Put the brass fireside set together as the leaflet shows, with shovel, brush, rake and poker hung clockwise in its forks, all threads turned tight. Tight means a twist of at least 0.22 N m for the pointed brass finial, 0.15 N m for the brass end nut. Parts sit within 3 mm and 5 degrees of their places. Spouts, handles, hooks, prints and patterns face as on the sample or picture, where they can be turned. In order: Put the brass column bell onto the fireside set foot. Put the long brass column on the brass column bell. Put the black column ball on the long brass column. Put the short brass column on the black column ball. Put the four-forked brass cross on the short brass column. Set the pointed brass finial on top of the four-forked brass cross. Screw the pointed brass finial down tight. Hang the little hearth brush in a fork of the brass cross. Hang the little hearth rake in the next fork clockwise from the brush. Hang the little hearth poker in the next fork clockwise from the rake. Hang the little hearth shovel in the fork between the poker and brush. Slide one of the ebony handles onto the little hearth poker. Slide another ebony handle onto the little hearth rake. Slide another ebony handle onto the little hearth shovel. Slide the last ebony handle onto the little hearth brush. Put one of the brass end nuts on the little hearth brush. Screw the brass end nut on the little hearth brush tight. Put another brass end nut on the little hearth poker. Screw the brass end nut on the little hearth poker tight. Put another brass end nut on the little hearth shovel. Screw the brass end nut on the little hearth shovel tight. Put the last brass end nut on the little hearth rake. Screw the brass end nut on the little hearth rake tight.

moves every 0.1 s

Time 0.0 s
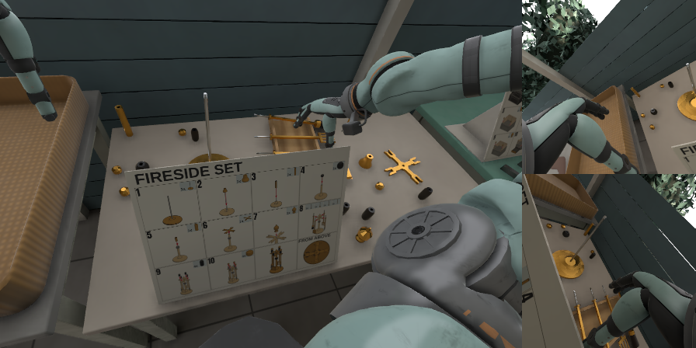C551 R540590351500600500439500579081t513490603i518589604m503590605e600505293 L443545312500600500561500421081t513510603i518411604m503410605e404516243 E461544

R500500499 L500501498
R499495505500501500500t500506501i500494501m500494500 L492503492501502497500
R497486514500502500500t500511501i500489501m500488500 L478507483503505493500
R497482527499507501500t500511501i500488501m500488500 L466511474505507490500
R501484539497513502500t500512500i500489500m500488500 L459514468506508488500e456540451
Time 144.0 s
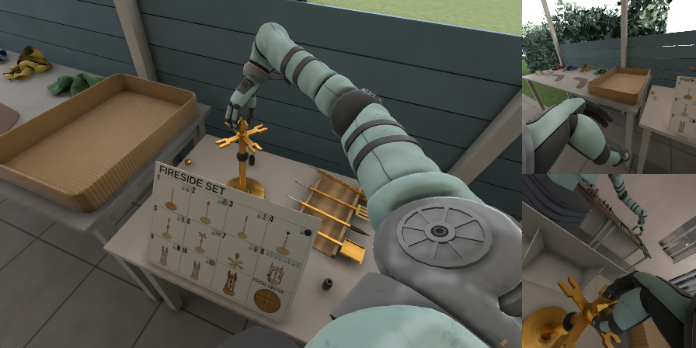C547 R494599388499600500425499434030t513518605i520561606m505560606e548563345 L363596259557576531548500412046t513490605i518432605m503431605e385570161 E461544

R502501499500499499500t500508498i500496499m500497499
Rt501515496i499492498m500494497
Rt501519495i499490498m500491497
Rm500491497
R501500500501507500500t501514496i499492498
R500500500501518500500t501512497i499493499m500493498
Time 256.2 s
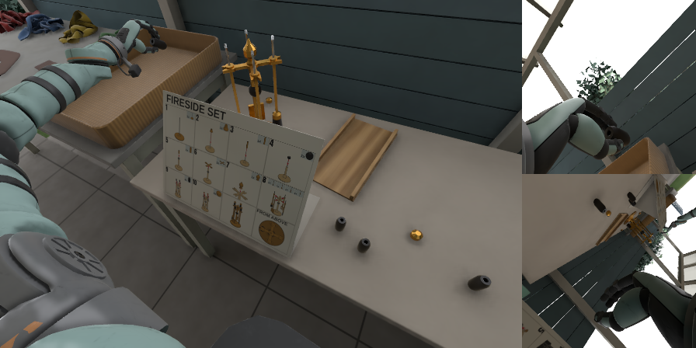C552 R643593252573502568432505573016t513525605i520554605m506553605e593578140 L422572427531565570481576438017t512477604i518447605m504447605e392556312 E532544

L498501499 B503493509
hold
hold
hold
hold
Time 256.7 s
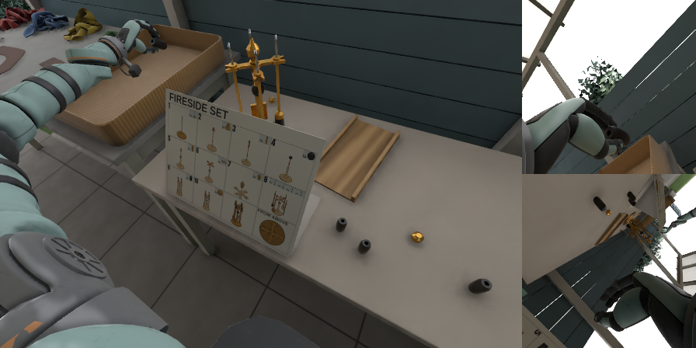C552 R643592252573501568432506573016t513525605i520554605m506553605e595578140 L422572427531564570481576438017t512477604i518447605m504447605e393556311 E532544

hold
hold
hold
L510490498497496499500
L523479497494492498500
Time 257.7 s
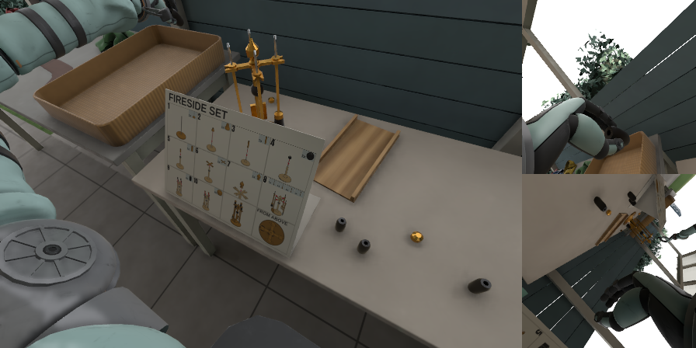C552 R643593252574501568432505573016t513525605i520554605m506553605e595579141 L444554423517581556499557418016t513476604i517447605m504447605e398536315 E532544

L542479486482496503500i500508498
L541484485482499504500
L538489484482500505500
L535495482482501505500
L532501482483503505500t501492498i500506498m500503499
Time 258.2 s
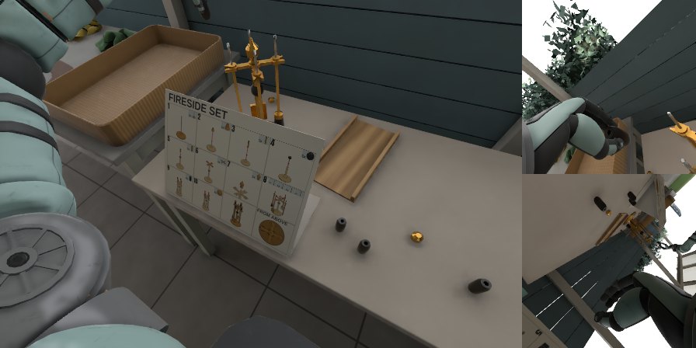C552 R643593252574501568432506573016t513525605i520554605m506553605e595578140 L465548413508596525496526403016t513476604i518447605m504447605e411537326 E532544

L528507482484504506500t501491498
L523511482484504506500t500492498
L517512484486504505500t501491498i499506498
L511512488489504503500
L505511493493502502500
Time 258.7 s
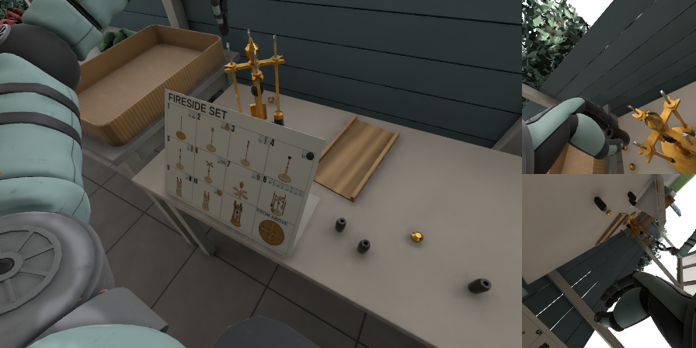C552 R643593252573501568432505573016t513525605i520554605m506553605e595578140 L475554404500600500487500401017t513477604i518447605m504447605e422536331 E532544

L501509497
hold
hold
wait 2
L499501500
L499503500
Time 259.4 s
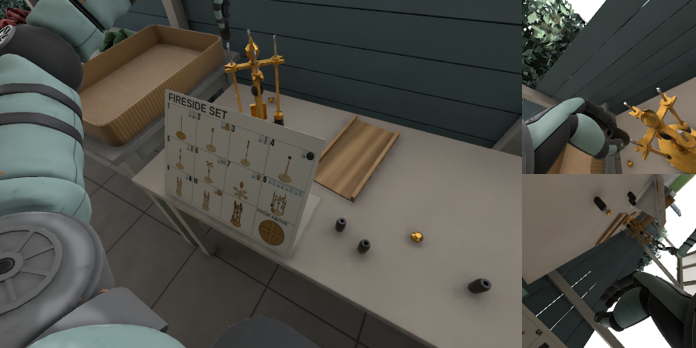C552 R643593252573501568432505573016t513525605i520554605m506553605e595578140 L475556404500600499487499401017t513477604i518447605m504447605e423537332 E532544

L500505500
L500505500500500501500
L500506500
L500506500
L499506500
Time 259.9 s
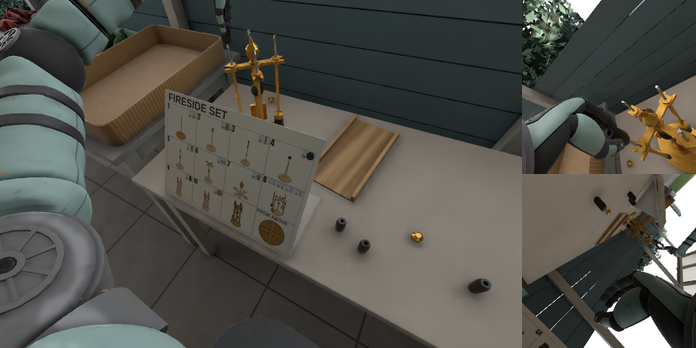C552 R643593252573501568432505573016t513525605i520554605m506553605e595578140 L475558405499600499487499401017t513477604i518447605m504447605e423538332 E532544

L499506499
L499505499
L499503499
hold
hold
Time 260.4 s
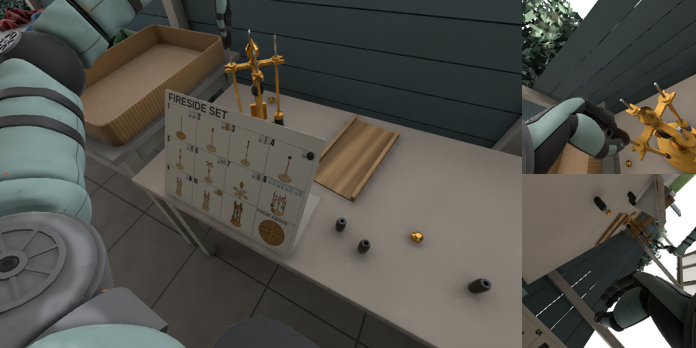C552 R643593252573501568432506573016t513525605i520554605m506553605e595578140 L475560405499600499487499401017t513477604i518447605m504447605e422539332 E532544

L500511499
L500520499
L499523499500501501500
L499522499
L499516499500500500500
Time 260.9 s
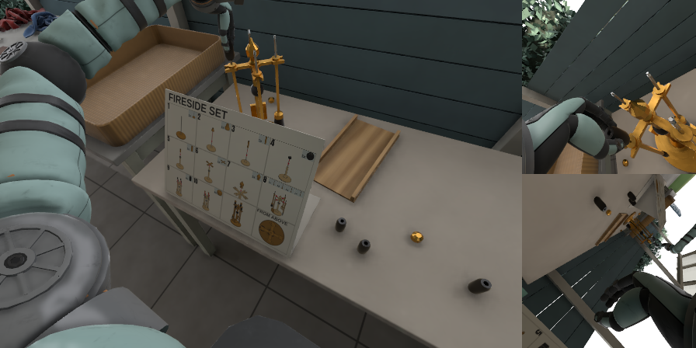C552 R643593252573501568432505573016t513525605i520554605m506553605e595578140 L475569405498600499486499401017t513477604i518447605m504447605e421542331 E532544

L500510499t500493498i500504499m500502499
L499505499t500498500i500501500m500501500
Lt500501500i500499500m500499500
Lt500501500i500499500
Lt500502500i500498500m500498500
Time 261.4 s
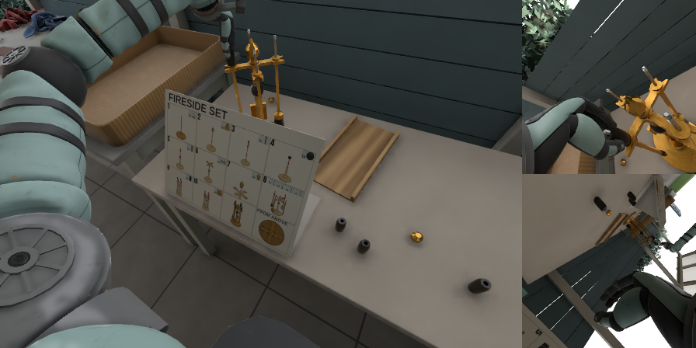C552 R643593252573501568432505573016t513525605i520554605m506553605e595578141 L475572405498600499486499401019t512478605i518446605m504446605e420543331 E532544

Lt500502500i500497500m500497500
Lt500505500i500494500m500493500
Lt500504500i500494500
hold
hold
hold
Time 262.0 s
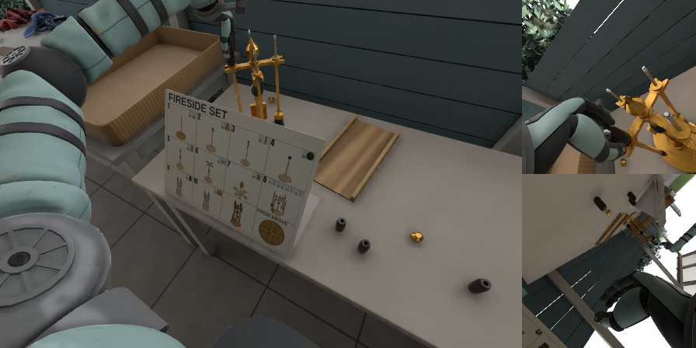C552 R643593252573501568432505573016t513525605i520554605m506553605e595578140 L475572405498600499486499401032t512483604i518439605m504439605e420543331 E532544

hold
hold
L500488499t500505500i500495500m500494500
L501475499t500507500i500493500m500493500
L504467495m500494500
L508464489500501500500
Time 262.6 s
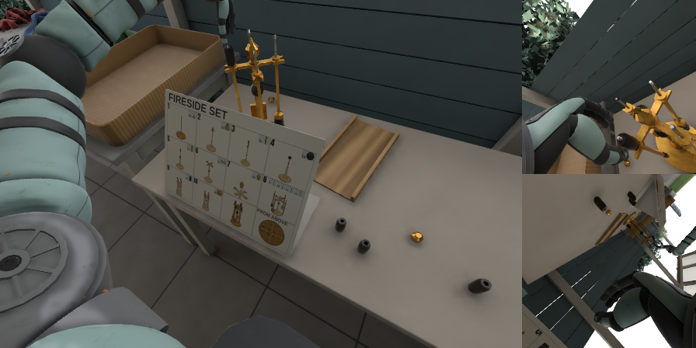C552 R643593252573501568432506573016t513525605i520554605m506553605e595578140 L477561403498600499486499401044t512489604i518432605m503432605e422540332 E532544

L517466479500502499500
L525472469500504499500
L529481462500504499500
L531488459500504499500
L532496458500504499500
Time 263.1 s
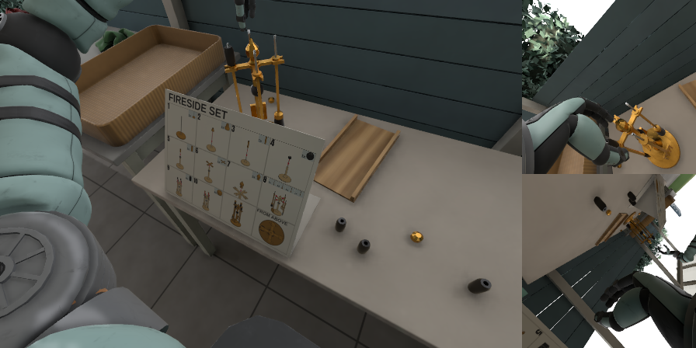C552 R643593252573501568432505573016t513525605i520554605m506553605e595579141 L491549385500600500480500402046t512490604i518432605m503432605e424534332 E532544

L532501458500505500500
L531506458499505500500
L531511457499505499500
L530514458500505499500
L529518459499505499500
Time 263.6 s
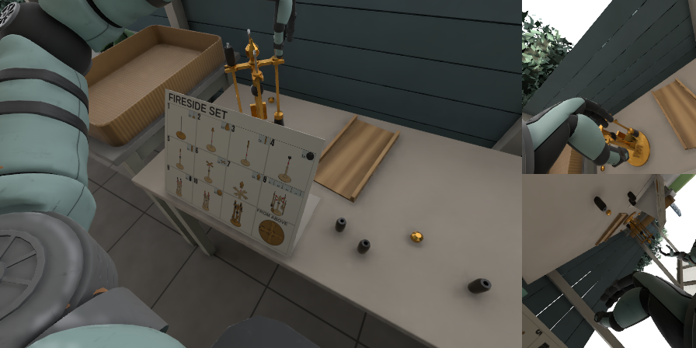C552 R643593252573501568432505573016t513525605i520554605m506553605e595578141 L506553365500600501472501404046t512490604i518432605m503432605e429532333 E532544

L529521460499505499500
L528524461499505499500
L526526462499505500500
L525528463500506500500
L524530464500506499500
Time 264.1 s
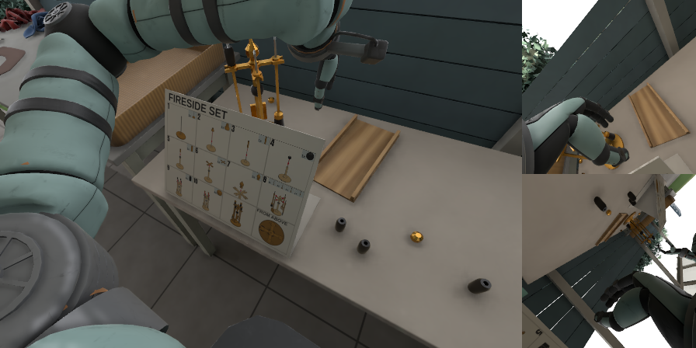C552 R643593252574501568432505573016t513525605i520554605m506553605e595578141 L523567342501600501462501408046t512490604i518432605m503432605e440534336 E532544

L523532465499506499500
L522534467499506500500
L521536468500506500500
L519537469500506500500
L518538470500506500500
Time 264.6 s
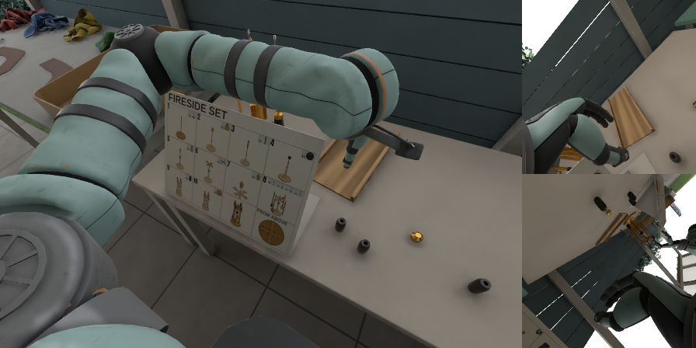C552 R643593252574502568432505573016t513525605i520554605m506553605e594578141 L535586324500600500452500413046t512490604i518432605m503432605e455543338 E532544

L518541471500506500500
L517542472499507499500
L515543474499507499500e521536494
L514545476500506500500e519537492
L512546478500505500500e517536490
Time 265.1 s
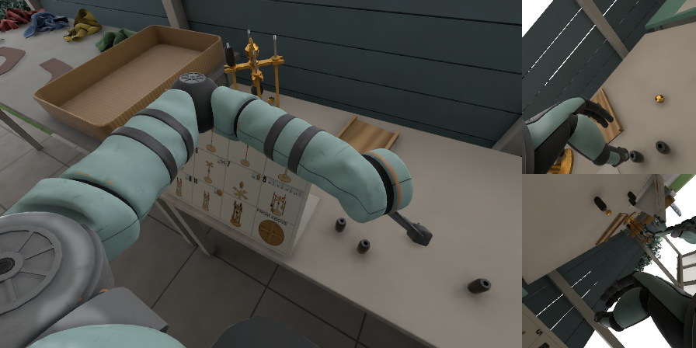C552 R643593252574501568432505573016t513525605i520554605m506553605e594579141 L544610309500600500442500419046t512490604i518432605m503432605e468560335 E532544

L510545480500504500500
L507538486
L503529493500501499500
L500519497
L499510499
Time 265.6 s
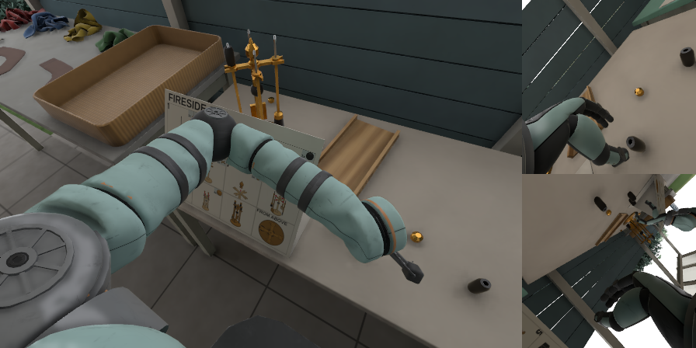C552 R643593252573501568432505573016t513525605i520554605m506553605e594578141 L547626304500600500439500421046t512490604i518432605m503432605e472574330 E532544

L499504500
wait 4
L498501500
hold
hold
hold
